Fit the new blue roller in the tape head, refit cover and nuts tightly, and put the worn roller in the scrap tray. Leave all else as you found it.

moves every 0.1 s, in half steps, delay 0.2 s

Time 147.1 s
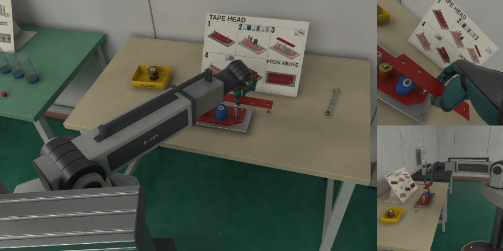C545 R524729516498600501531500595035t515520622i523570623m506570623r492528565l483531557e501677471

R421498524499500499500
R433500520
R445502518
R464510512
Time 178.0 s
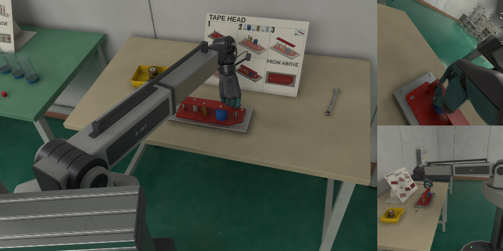C545 R522739515502600503518502402000t517533604i519560604m507533570r492528564l483531556e500686520

R500500497500388500500m500501505l500501505
R500500497501386499500i500501500m500500507r500501503l500501504
R501500499501386499500m500501506r500501503l500501502
R503500497501388499500r500501503l500501503
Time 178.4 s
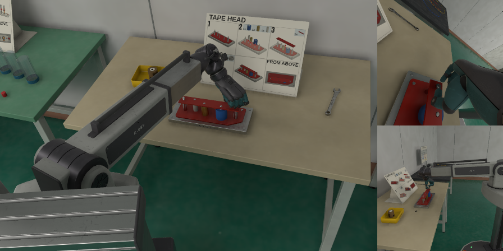C545 R522738515499600500585501447004t517530604i518564605m507534579r491530573l482531565e485685508

R504500499503388500500r500501503
R503500500504388501500m499501502r500501502l500501502
R503500503504392501500m499501502l500500502
R504498504506396500500m500501502l500500503
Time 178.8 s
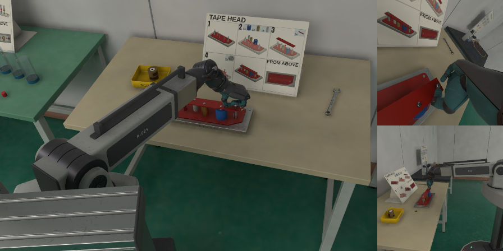C545 R523738514499600498596501526005t517530604i518565605m507535585r492531577l482532567e482685487

R504498504506396500500m500501501
R504498504504398501500
R503498506503394503500
R501498507503390503500
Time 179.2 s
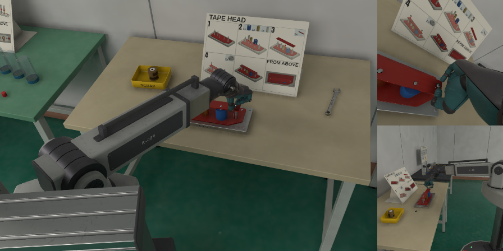C545 R523738514501600498551501586006t517530604i518565605m506536587r492531578l482532570e492685473

R501498507503388503500
R500498506503388503500
R499500507501388504500
R499500504501388504500
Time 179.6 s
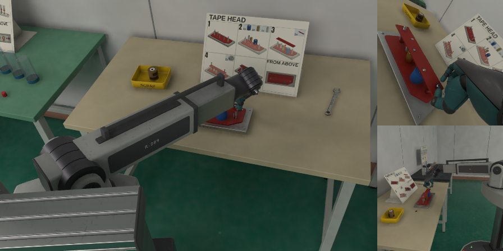C545 R524738515502600499463501593006t517530604i518565605m506536587r492531578l482532570e517685476

R499502504500388503500
R499504504500388500500
R496506504501386496500
R494508503503388494500
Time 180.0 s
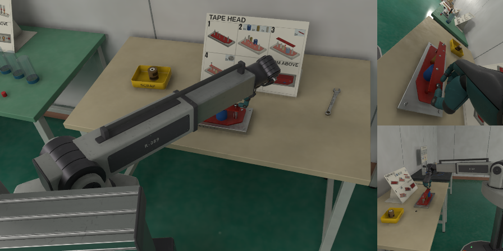C545 R523739516502600501411501546006t517530604i518565605m506536587r492531578l482532570e528686488

R494506503500412494500
R497502503499448496500
R497498503499476499500
hold
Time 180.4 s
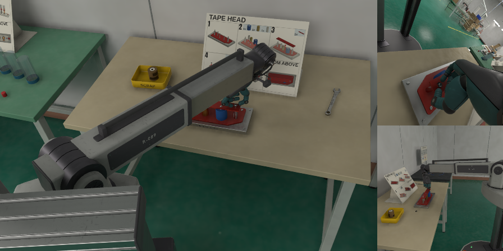C545 R523740516505600505403506477006t517530604i518565605m506536587r492531578l482532570e529686505

R499500501
hold
R499500501500500500500
hold
hold
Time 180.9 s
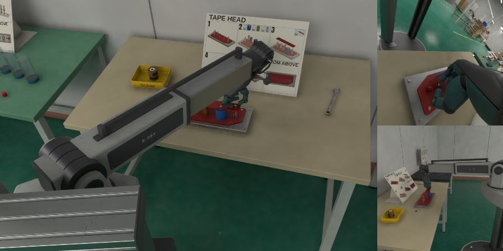C545 R523740516505600505404506471006t517530604i518565605m506536587r492531578l482532570e528686508

R499500501500494500500t500504500i500497500
R499500501500486497500t500505500i500496500
R499500501500486497500i500495500
Ri501495499
R499500501500498500500t500502500i501495499
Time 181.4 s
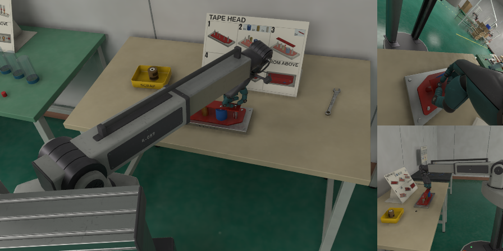C545 R522740516505600506406507465001t517534604i518563605m506536587r492531578l482532570e527686509

Ri500497499
Ri500499499
R500500500500504500500t501502497i501496497m500500499r500499499l501500500
R501500501499514501500m500499497r500499496l501500498
R501500501499528504500t501503498i501495498m500498496l501499497
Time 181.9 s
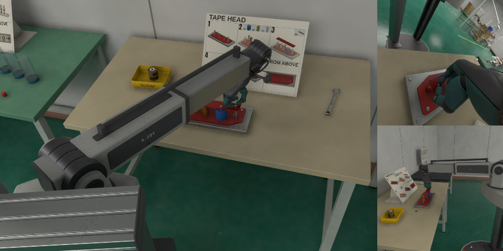C545 R522740516505600506407507464000t517535605i519559604m506536587r492531578l482532570e527686509

R501502501497556506500t500503499m500498496r500499496l501499497
R503502500496590507500t500504498m500499496r500499496l501500497
R504502501496610507500t500505498i501495498m500499496r500499496l501500497
R503502500497616506500t500506497i501493497m500499496r500499496l501500497
